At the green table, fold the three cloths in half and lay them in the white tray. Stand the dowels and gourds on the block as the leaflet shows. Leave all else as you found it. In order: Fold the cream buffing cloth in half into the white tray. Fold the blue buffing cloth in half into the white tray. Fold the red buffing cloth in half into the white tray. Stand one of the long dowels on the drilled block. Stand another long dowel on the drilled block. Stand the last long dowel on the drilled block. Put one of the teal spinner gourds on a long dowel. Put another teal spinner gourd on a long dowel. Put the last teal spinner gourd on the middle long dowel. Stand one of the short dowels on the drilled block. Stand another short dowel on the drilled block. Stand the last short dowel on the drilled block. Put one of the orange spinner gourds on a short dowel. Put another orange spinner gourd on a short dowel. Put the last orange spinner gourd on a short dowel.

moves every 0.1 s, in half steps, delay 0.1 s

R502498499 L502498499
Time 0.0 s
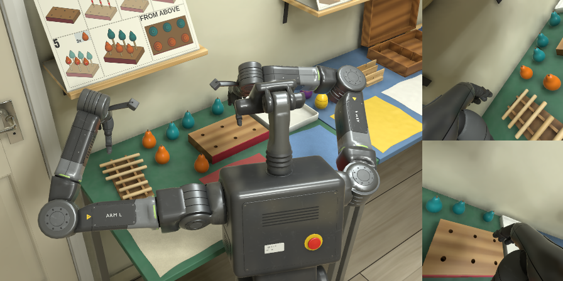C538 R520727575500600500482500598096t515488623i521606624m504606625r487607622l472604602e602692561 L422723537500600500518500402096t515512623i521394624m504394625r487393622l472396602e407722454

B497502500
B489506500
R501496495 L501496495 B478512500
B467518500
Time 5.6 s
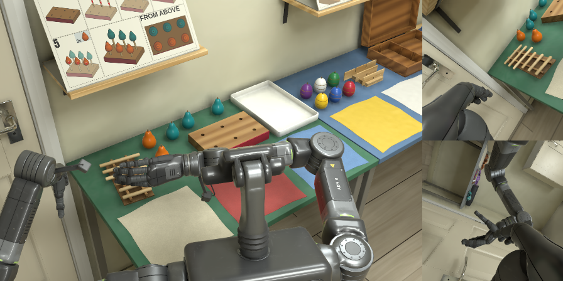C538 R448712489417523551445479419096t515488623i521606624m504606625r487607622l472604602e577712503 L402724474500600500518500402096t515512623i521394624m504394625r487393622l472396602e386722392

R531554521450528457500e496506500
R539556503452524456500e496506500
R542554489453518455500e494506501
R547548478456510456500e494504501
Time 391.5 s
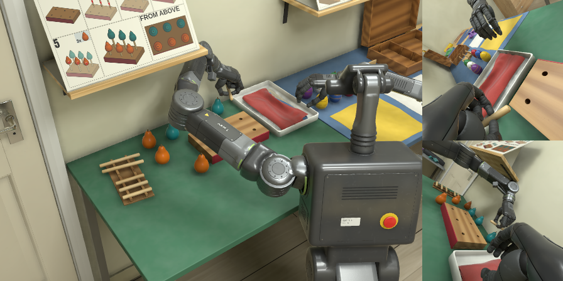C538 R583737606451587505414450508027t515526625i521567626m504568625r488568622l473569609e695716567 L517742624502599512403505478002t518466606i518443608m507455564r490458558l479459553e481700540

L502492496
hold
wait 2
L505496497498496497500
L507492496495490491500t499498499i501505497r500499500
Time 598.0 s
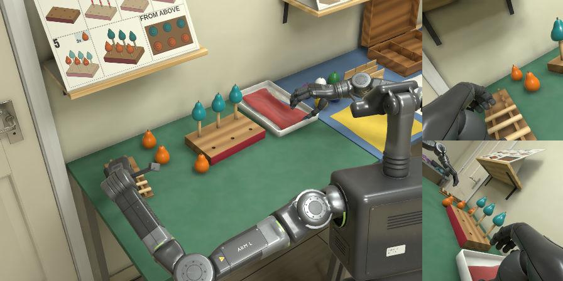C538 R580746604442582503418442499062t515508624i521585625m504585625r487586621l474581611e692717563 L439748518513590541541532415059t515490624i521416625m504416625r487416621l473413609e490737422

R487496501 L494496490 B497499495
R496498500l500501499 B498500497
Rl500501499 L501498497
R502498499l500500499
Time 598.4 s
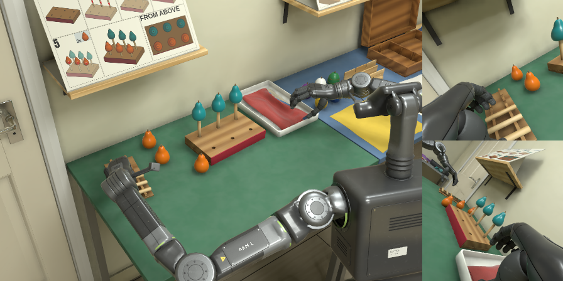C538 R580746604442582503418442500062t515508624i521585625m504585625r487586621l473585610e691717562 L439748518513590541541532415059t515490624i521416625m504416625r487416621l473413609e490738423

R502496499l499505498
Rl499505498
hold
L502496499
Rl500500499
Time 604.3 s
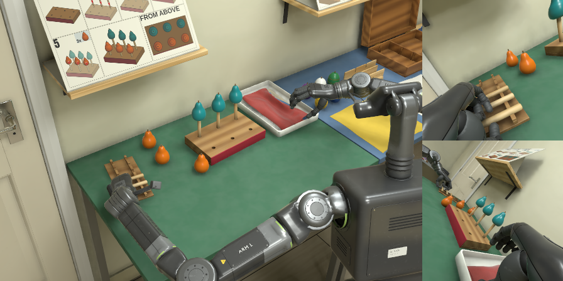C538 R580745604442582504418442500062t515508624i521585625m504585625r487586621l473588609e691717561 L439766519513590540541532415009t517470606i518436607m506457574r490460566l479461560e492741421

L502502499
hold
hold
Lt500495500i500505500
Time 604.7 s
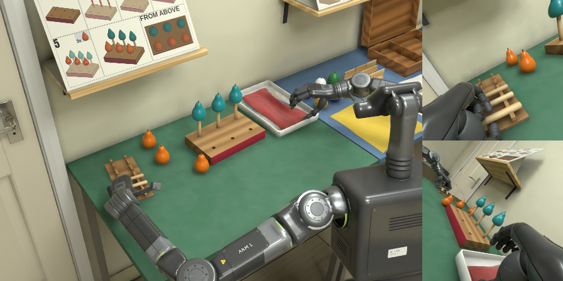C538 R580745604442582503418442500062t515508624i521585625m504585625r487586621l473588609e691717561 L439767519513590541541532415009t517470606i518436607m506457574r490460566l479461560e492742421

hold
L502500499
Li500505500
Lt500503500i500505500
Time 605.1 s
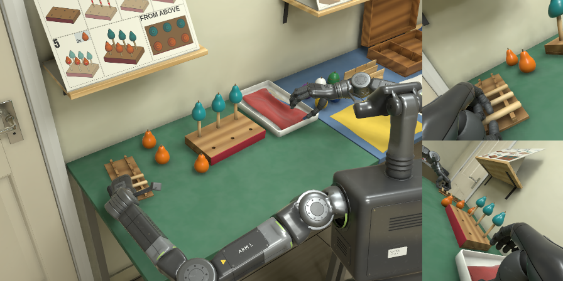C538 R580745604442582503418442500062t515508624i521585625m504585625r487586621l473588609e691717561 L439767519513590541541532415003t517466606i518440608m506457574r490460566l479461560e492742421

hold
Lt500500499i500501499
Lt501496499i501502498m500500497r500500497l500500498
Ll501500497
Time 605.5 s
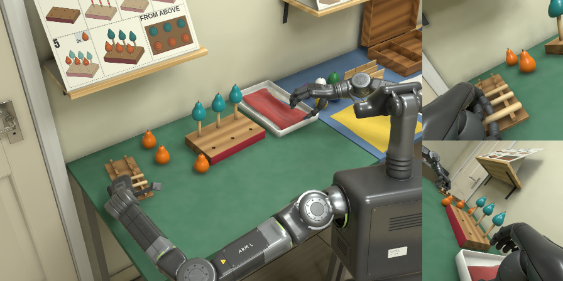C538 R580746604442582503418442500062t515508624i521585625m504585625r487586621l473588609e691717562 L439767519513590541541532415004t517469606i518443608m506457574r490460566l479461560e492742421

Lt501496499i501503498m500500497
Lt500497499i500504499m500500497r500500497l501500497
Lt500499500i500503500m500500497
Li500502500m500500497r500500497
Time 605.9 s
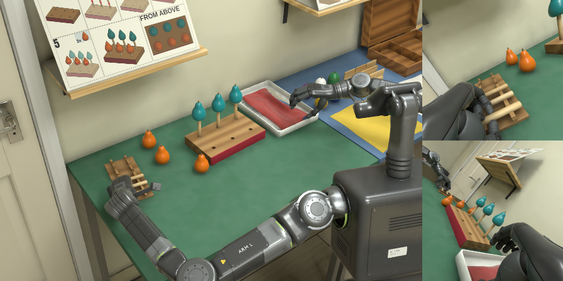C538 R580746604442582503418442500062t515508624i521585625m504585625r487586621l473588609e691717562 L439767519513590541541532415001t518466606i519443607m506457570r491460563l479461557e492742421

Lr499499499l500499499
hold
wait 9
L502490499
L502482499
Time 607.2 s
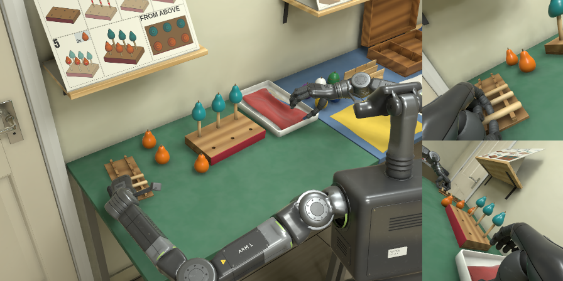C538 R580745604442582503418442500062t515508624i521585625m504585625r487586621l473588609e691717561 L439767519513590541541532415001t518466606i519443608m506457567r490460561l479460555e492742421

L502476499
L503476498
L502476499
L502478499
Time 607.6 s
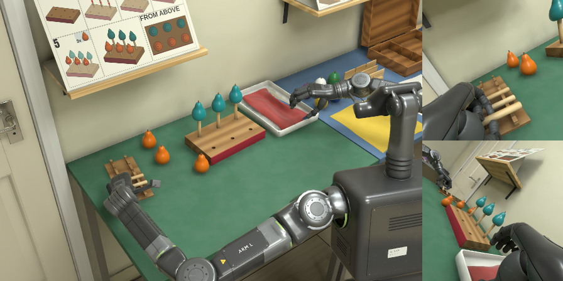C538 R580745604442582503418442500062t515508624i521585625m504585625r487586621l473588609e691717561 L439764519513590541541532415001t518466606i519443608m506457567r490460561l479460555e492741421

L502484499
hold
hold
hold
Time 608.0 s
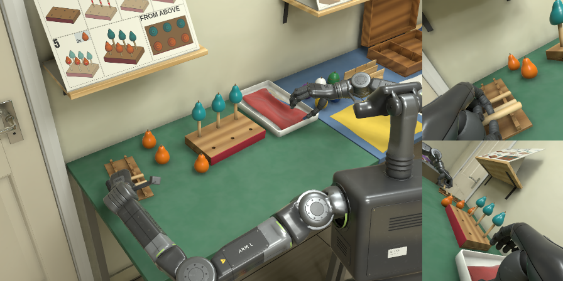C538 R580745604442582503418442500062t515508624i521585625m504585625r487586621l473588609e691717561 L439761519513590541541532415001t518466606i519443608m506457567r490460561l479460555e492741422

L503484498501502502500
L506470499500502504500
L511454498500502507500
L514448501499502510500
L517456506497504515500
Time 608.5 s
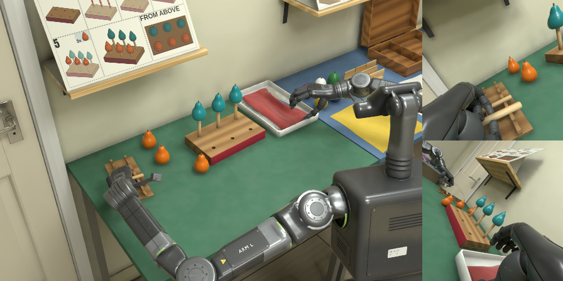C538 R580745604442582503418442500062t515508624i521585625m504585625r487586621l473588609e691717561 L439756519511591540539533414001t518466606i519443608m506457567r490460561l479460555e491740422

L521468513498506520500e497488499
L524478518498506520500
L529480522499506522500
L533484525497506523500
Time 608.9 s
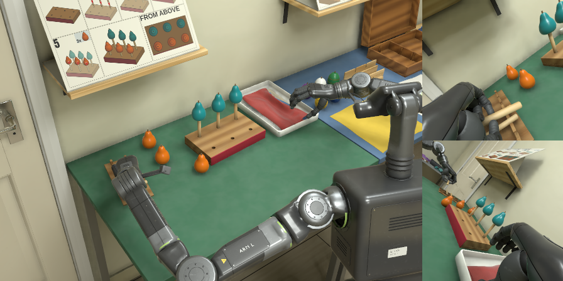C538 R580745604442582503418442500062t515508624i521585625m504585625r487586621l473588609e691717561 L443750521501592539532536412001t518466606i519443608m506457567r490460561l479460555e491739421

L535484528497508523500
L536486530497508523500
L536486530499506522500
L538486529499506522500
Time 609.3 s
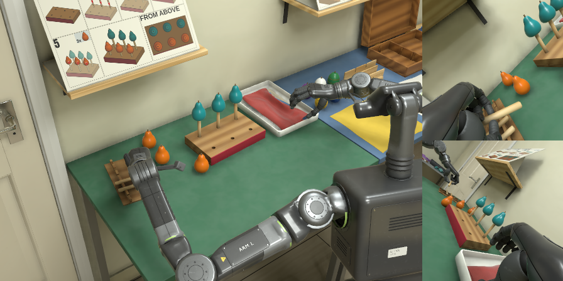C538 R580746604442582503418442500062t515508624i521585625m504585625r487586621l473588609e691717561 L449747527488592537522538410001t518466606i519443608m506457567r490460561l479460555e491738422

L535486528499506522500
L531486526499506522500
L531484526496506521500
L531484526496506521500
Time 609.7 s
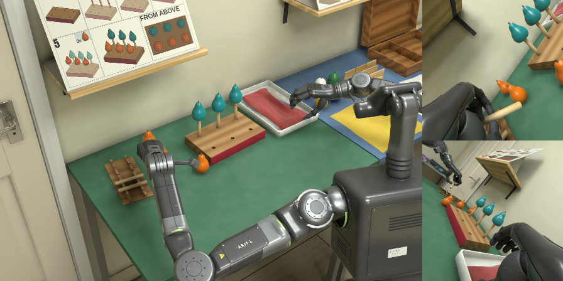C538 R580745604442582503418442500062t515508624i521585625m504585625r487586621l473588609e691717561 L455745533476590536512540409001t518466606i519443608m506457567r490460561l479460555e490736423

L532482528497506523500
L531484526499506522500
L531482526499506522500
L531482526497506523500
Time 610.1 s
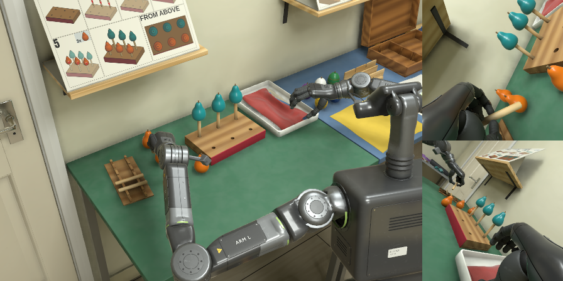C538 R580745604442582503418442500062t515508624i521585625m504585625r487586621l473588609e691717561 L460742539463586535502538408001t518466606i519443608m506457567r490460561l479460555e488734427

L529482527497506523500
L530482529499506522500
L532484528499506522500
L531486526497506523500
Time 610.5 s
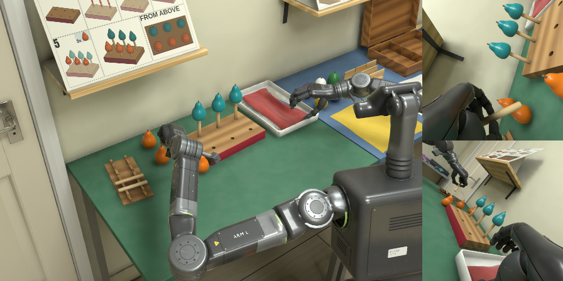C538 R580745604442582503418442500062t515508624i521585625m504585625r487586621l473588609e691717561 L466738545452580535492536407001t518466606i519443608m506457567r490460561l479460555e485731431

L531486526497506523500
L531486526498506520500
L533488525498506520500
L535490524497508523500
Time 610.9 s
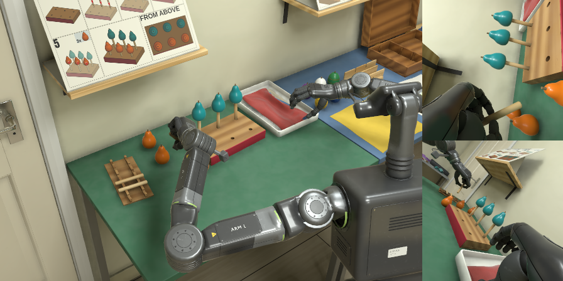C538 R580746604442582503418442500062t515508624i521585625m504585625r487586621l473588609e691717561 L471736551441573536483532407001t518466606i519443608m506457567r490460561l479460555e483728436

L535492524497508523500
L534494522497506523500
L534496522499506522500
L535498521499506522500
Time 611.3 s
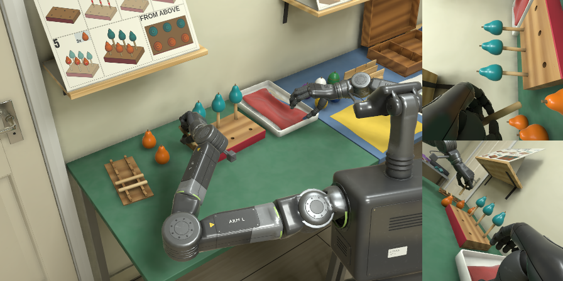C538 R580745604442582503418442500062t515508624i521585625m504585625r487586621l473588609e691717561 L478734556432564538473527407001t518466606i519443608m506457567r490460561l479460555e482724442

L537498520497506523500
L539500519496506521500
L538504517496506521500
L538506517497506523500
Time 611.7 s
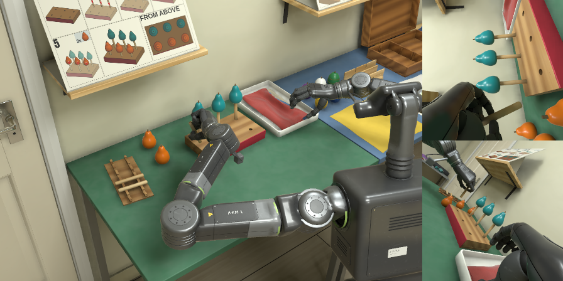C538 R580745604442582504418442500062t515508624i521585625m504585625r487586621l473588609e691717561 L485734561425553539466520408001t518466606i519443608m506457567r490460561l479460555e481720448

L539506516497506523500
L539508519496506521500
L539510519496506521500
L538516522496506521500
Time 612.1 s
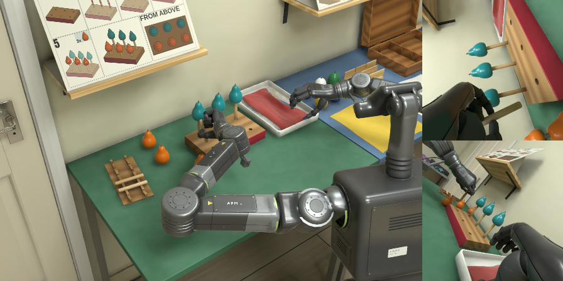C538 R580745604442582504418442500062t515508624i521585625m504585625r487586621l473588609e691717561 L492736565419542541460512409001t518466606i519443608m506457567r490460561l479460555e480717456

L535518521498506520500
L529520518499506514500
L519516512498504508500
L510508506
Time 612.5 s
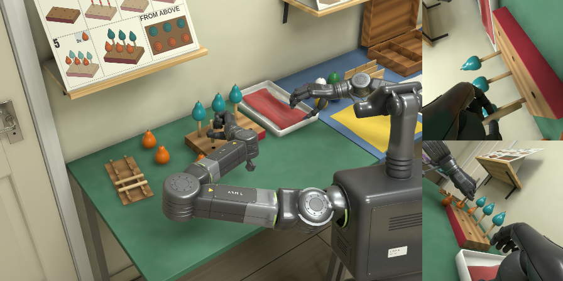C538 R580746605442582503418442500062t515508624i521585625m504585625r487586621l473588609e691717561 L498740570416532544455504411001t518466606i519443608m506457567r490460561l479460555e481714465

L504502502501500502500
L502498499
hold
hold
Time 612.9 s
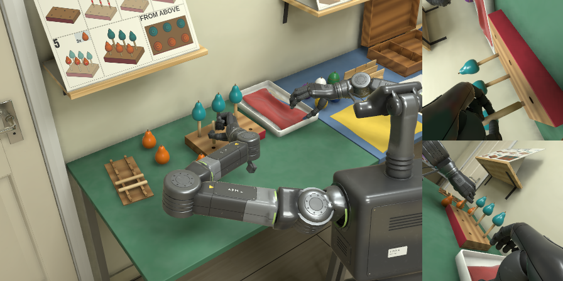C538 R580745604442582504418442500062t515508624i521585625m504585625r487586621l473588609e691717561 L499741571416531544454503411001t518466606i519443608m506457567r490460561l479460555e481713467

L502498499498500501500
L502502499
L502506499
L502510499499500503500
L503512501498500504500
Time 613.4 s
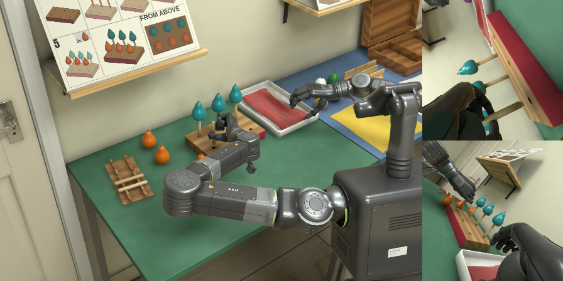C538 R580745604442582503418442500062t515508624i521585625m504585625r487586621l473588609e691717561 L499742571416531544454502411001t518466606i519443608m506457567r490460561l479460555e481713467

L503510501
L503508501498500501500
L502504499498500501500e502492508
Le501490506
